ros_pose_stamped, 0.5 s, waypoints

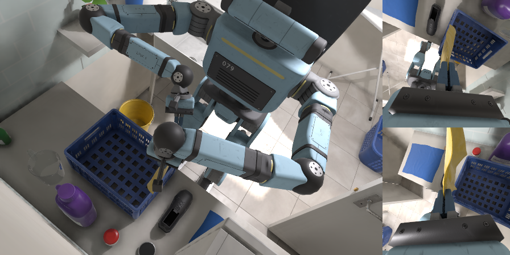R 476 -64 1313, 51 44 -74, 53 -84 -13, 2. L 637 -9 1375, -9 -1 -100, 25 -97 -2, 2. Camera 935 116 2107, -52 -15 -84, -56 80 20
right_pose: {position: {x: 0.4763, y: -0.0635, z: 1.3130}, orientation: {x: -0.902, y: -0.237, z: -0.325, w: 0.157}}
right_gripper: {position: 0.0019}
left_pose: {position: {x: 0.6375, y: -0.0093, z: 1.3753}, orientation: {x: -0.991, y: -0.127, z: 0.045, w: 0.002}}
left_gripper: {position: 0.0019}

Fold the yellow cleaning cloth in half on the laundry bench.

right_pose: {position: {x: 0.4638, y: -0.0549, z: 1.3291}, orientation: {x: -0.957, y: -0.149, z: -0.242, w: 0.056}}
right_gripper: {position: 0.0004}
left_pose: {position: {x: 0.6390, y: -0.0079, z: 1.3435}, orientation: {x: -0.977, y: -0.120, z: 0.175, w: -0.018}}
left_gripper: {position: 0.0000}
